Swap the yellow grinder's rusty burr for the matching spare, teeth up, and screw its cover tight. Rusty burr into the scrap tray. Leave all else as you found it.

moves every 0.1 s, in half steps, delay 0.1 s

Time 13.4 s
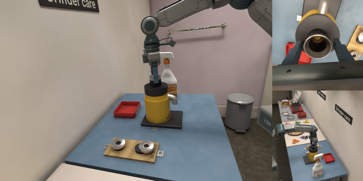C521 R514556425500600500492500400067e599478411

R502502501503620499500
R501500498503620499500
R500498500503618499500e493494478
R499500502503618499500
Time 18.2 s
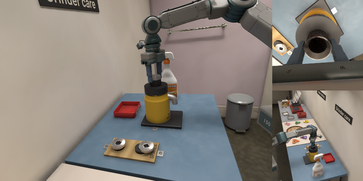C521 R514556425499600500568501573052e602490430

hold
hold
R502498501500500500500
hold
hold
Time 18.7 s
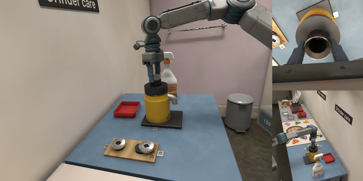C521 R514556425499600499556501583052e602491431

hold
R500500500
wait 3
R502498501500504500514
R502496501501528498500
R502494501501558498500
R501496498501588498500
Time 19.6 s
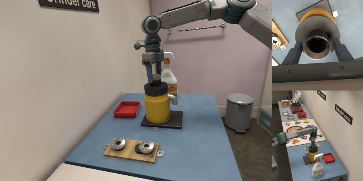C521 R514555425499600500562501578066e602490430

R500500500501608498500
R498500499503616499500e495480473
R499500497503618499500
R501500498501620498500
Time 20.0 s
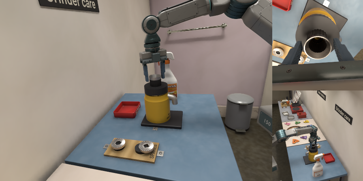C521 R514555425500600500599500515066e601485424

R500500500501620498500
R500500500503620499500e495484473
R502500501503620499500
R502502501501620498500
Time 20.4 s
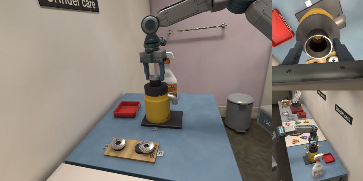C521 R514555425500600500573500432066e600481417

R500500500501618498500
R500500500503618499500
R500500500503620499500e494490476
R501500498503620499500
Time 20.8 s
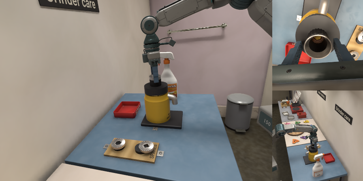C521 R514555426500600500493500400066e599478411

R500502500503618499500
R500500500503618499500
R500500500501620498500
R500500500501620498500e494496481
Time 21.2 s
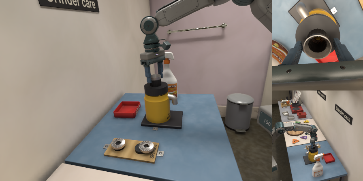C521 R514555425500600501418501443066e597476405

R500500500503618499500
R502500501503618499500
R500500500503620499500
R500500500503620499500
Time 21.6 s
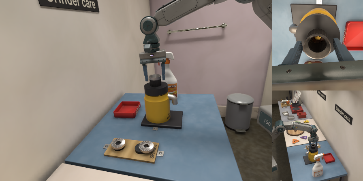C521 R514555426500600500404500528066e595475400

R500500500503620499500e494498481
R500500500501618498500
R500500500501616498500
R498502499503598499500
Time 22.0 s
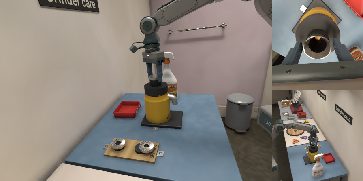C521 R514555426500600500462501593066e594475396

R500500500503574499500
R502500501500540500500
R500500500500514500500
hold
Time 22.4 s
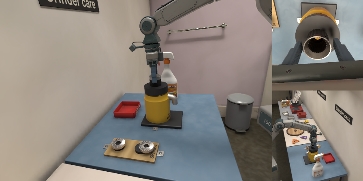C521 R514555426500600499517501599066e592475392

hold
R500500500500474500460
R500500500499448502460
R502500501499422502460
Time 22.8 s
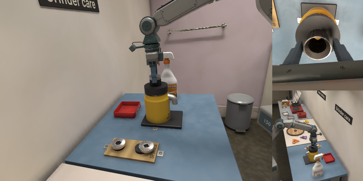C521 R514555425500600500511500599053e592475392

R502500501497400501490e510500525
R502498501497390501490
R501498503497388501490
R499498502496388500500
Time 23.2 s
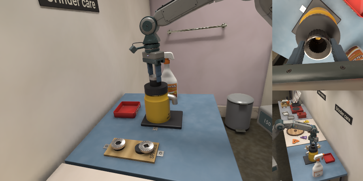C521 R514555425500600501445499584053e594475396

R499498502496388500500
R499498502496388500500e510506531
R499498502496388500500
R499498502496388500500
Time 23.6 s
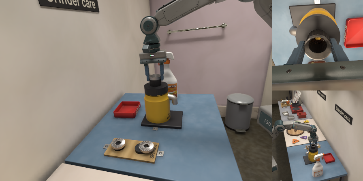C521 R514555425500600501401500515053e596475401

R499498502496390499500
R499498504497390501500
R499498504497388501500
R497496503497388501500e508510531
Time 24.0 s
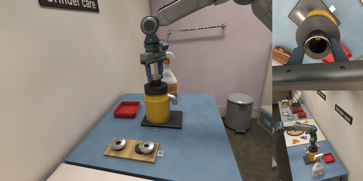C521 R514555425500600501422501437053e598476405

R497496503497388501500
R497496501495388502500
R497496501495388502500
R496496500495388502500e507516533
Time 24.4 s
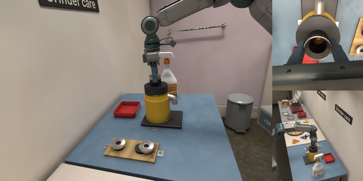C521 R514555425501600502495502400053e599478411

R496496500494388500500
R496496499494388500500
R498494499492390499500
R498494499493390497500e503524537
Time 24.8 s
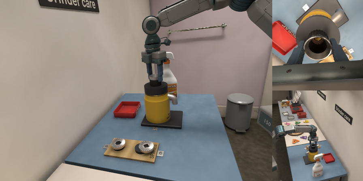C521 R514555426499600503571503430053e601480416

R499494497493388497500
R499494497495388496500
R499494497496388494500
R501494498498388495500e492530531
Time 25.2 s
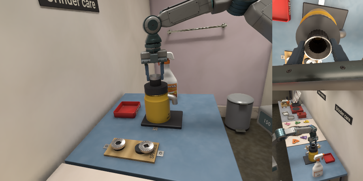C521 R514555425498600501600502506053e603484423

R501494498498392495500
R501492498500412496500
R500492500501436496500
R502492501501466496500
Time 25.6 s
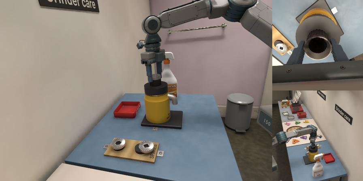C521 R514555425498600499568502573053e603489429

R502492501501488496500
hold
hold
R502500501500500500500
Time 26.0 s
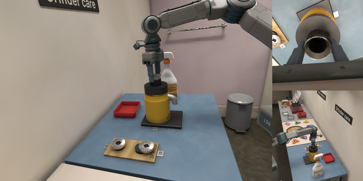C521 R514555425499600499556502583053e602490430

hold
hold
hold
R500500500
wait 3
R502500501500504500514
R502496501503524499500
R502494501503548497500
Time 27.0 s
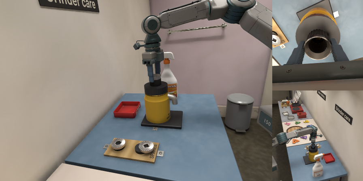C521 R514555425499600499557502582065e602490430

R499494497501580498500
R500498500500604500500
R500500500501614498500e497480475
R501500498501618498500
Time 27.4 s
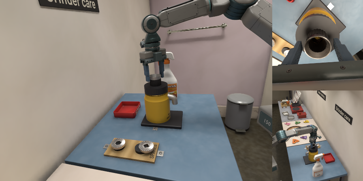C521 R514555425499600500592501540067e602486425

R500502500503618499500
R500500500503618499500
R501500498501618498500e495486474
R500500500501616498500
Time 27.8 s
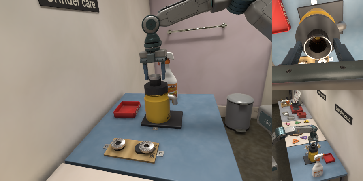C521 R514555425500600500589500455067e601481419

R501502503503616499500
R500500500503618499500
R499500497503618499500e493490474
R500500500501618498500
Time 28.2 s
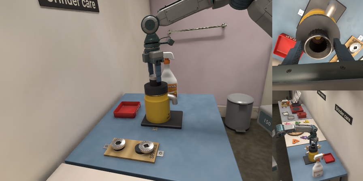C521 R514555425500600500522500403067e599478413

R500500500501618498500
R500500500503616499500
R500500500503616499500
R500500500503618499500e494494481
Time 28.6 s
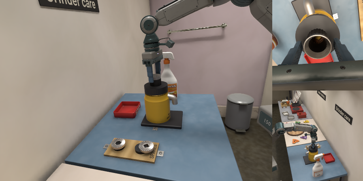C521 R514555425500600500439500421067e598477407

R500500500501618498500
R500500500501616498500
R501500498503616499500
R501500498503614499500
